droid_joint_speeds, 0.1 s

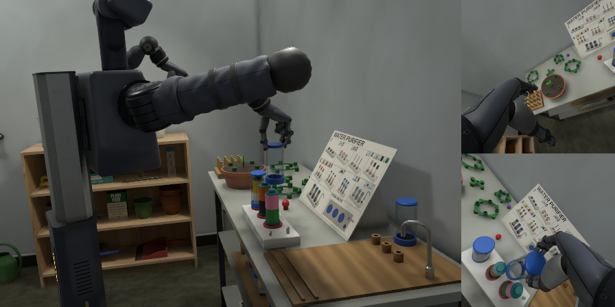R joints 109 50 -103 129 63 -78 84, 479 -155 276, 1 0 -100, 100 -1 1, 49, tips 16 12 124, 24 76 125, 6 76 125, -10 42 56, -22 42 51. L joints 93 89 -54 120 96 -90 23, 403 378 427, 0 0 -100, -98 18 0, 96, tips 15 12 123, 21 -106 124, 4 -106 125, -13 -107 122, -28 -104 102. Torso joints 712. Base. Camera -261 -1140 502, 50 85 -20, 86 -51 -5

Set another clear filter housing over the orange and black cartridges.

[-0.04, -0.38, 0.09, 0.01, 0.04, -0.15, 0.24, 0.65, 0.000, 0.000, 0.000, 0.000, 0.000, 0.000, 0.000, 0.000, 0.000, 0.000, 0.000, 0.000, 0.000, 0.000, 0.000, 0.01, -0.01, 0.01, 0.01, 0.00, -0.01, 0.02, 0.00, 0.000, 0.000, 0.000, 0.000, 0.000, 0.000, 0.000, 0.000, 0.000, 0.000, 0.000, 0.000, 0.000, 0.000, 0.000, 0.000, 0.000, 0.000, 0.00]
